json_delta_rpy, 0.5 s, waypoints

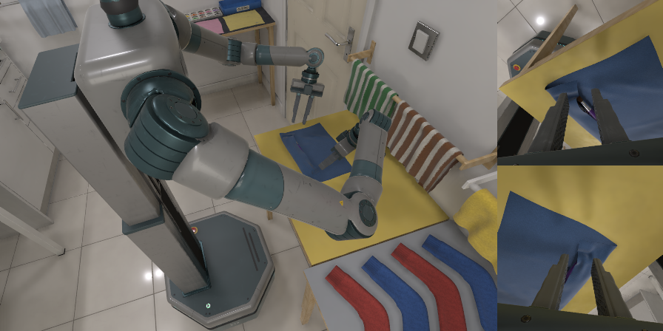R 533 -22 825, -33 30 -89, -89 -41 19, 35. L 536 235 827, -34 -29 -90, 88 -43 -20, 35. Base. Camera 132 -585 1641, 12 63 -77, 95 -30 -9

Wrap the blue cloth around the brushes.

{"right": {"position": {"x": 45.3, "y": 1.3, "z": -3.7}, "rotation": {"roll": -4.8, "pitch": -10.6, "yaw": 27.5}, "grip": 0.30}, "left": {"position": {"x": 43.9, "y": -8.9, "z": -4.5}, "rotation": {"roll": 4.1, "pitch": -10.8, "yaw": -27.4}, "grip": 0.31}}
